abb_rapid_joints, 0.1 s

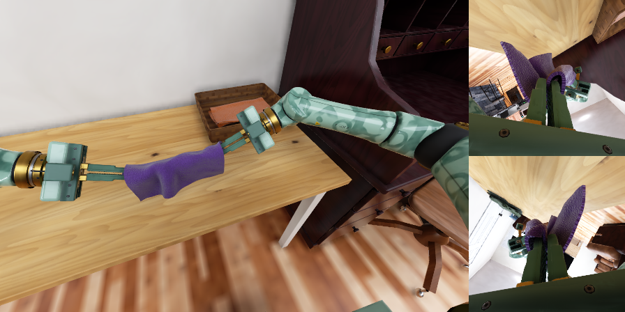R joints 89 50 -79 101 150 -57 85, 523 -70 935, -5 90 -43, -68 -34 -65, 4. L joints 91 68 -84 108 157 -57 78, 501 167 934, 5 -90 -44, 72 -27 64, 4. Torso joints 205. Base. Head -14 46. Camera 206 -20 1238, 68 -17 -72, -25 -97 0
T_ROB_R: MoveAbsJ [88.6,49.6,-78.8,100.9,149.7,-57.4,85.2], vmax, fine, tool0;
T_ROB_R: g_MoveTo 4.5;
T_ROB_L: MoveAbsJ [91.3,67.6,-84.1,108.3,157.5,-56.9,77.8], vmax, fine, tool0;
T_ROB_L: g_MoveTo 4.4;
Set_torso [204.6];
Set_base [0.0,0.0,0.0];
Set_head [-14.3,45.8];

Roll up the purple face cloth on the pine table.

T_ROB_R: MoveAbsJ [84.9,49.5,-72.4,100.9,147.7,-59.1,69.7], vmax, fine, tool0;
T_ROB_R: g_MoveTo 0.0;
T_ROB_L: MoveAbsJ [87.5,67.8,-78.4,107.9,157.6,-57.5,60.8], vmax, fine, tool0;
T_ROB_L: g_MoveTo 0.0;
Set_base [-0.2,0.0,0.0];
Set_head [-14.2,45.8];
